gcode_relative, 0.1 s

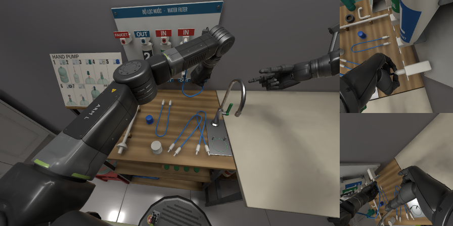R 658 -170 219, -12 97 -22, 65 -9 -75, 72, tips 15 -12 123, 15 106 124, 6 44 74, -10 40 66, -21 39 60. L 702 33 144, 49 -32 -81, 29 -82 50, 0, tips 13 -36 106, 19 -56 108, 7 -45 62, -10 -43 56, -22 -42 51. Base. Head 18 39. Camera 170 23 482, 62 24 -75, 30 -95 -6

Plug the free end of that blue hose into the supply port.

T1 G91 G1 X0.0 Y0.0 Z0.0 A0.0 B0.0 C0.0 S71.6
